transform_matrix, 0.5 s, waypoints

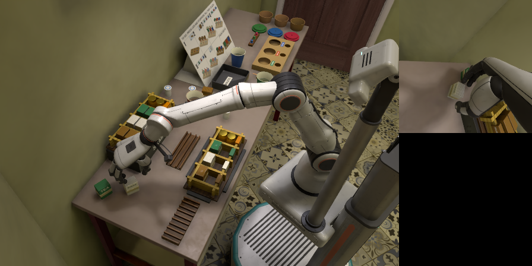R 498 569 102, 10 -6 -99, 36 93 -2, 60, tips 21 26 177, 34 107 178, 9 107 178, -14 57 94, -30 55 85. Base. Camera -223 886 1188, 49 -45 -75, -66 -75 1
matrix: -0.926 0.363 0.104 0.498 0.358 0.932 -0.064 0.569 -0.120 -0.022 -0.993 0.102; gripper: 0.060; thumb: 0.021 0.026 0.177; index: 0.034 0.107 0.178; middle: 0.009 0.107 0.178; ring: -0.014 0.057 0.094; little: -0.030 0.055 0.085
base: 0.000 0.000 0.000

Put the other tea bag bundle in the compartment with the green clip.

matrix: -0.985 -0.004 0.171 0.566 -0.004 1.000 -0.004 0.677 -0.171 -0.004 -0.985 0.098; gripper: 0.059; thumb: 0.021 0.027 0.177; index: 0.034 0.106 0.178; ring: -0.014 0.057 0.093
